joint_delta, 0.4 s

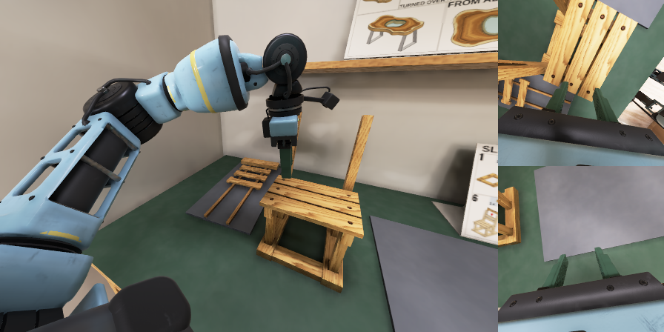R joints 104 57 -50 139 -108 96 57, 455 -214 150, 55 16 -82, 28 -96 -1, 52. L joints 157 45 -99 95 -66 96 -10, 515 234 265, 13 -8 -99, -88 -47 -8, 47. Torso joints 343. Base. Head 43 26. Camera 202 63 434, 66 61 -44, 68 -73 0

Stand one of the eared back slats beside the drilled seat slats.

R501499500500501502501500 L502621609595458536644500 E499500
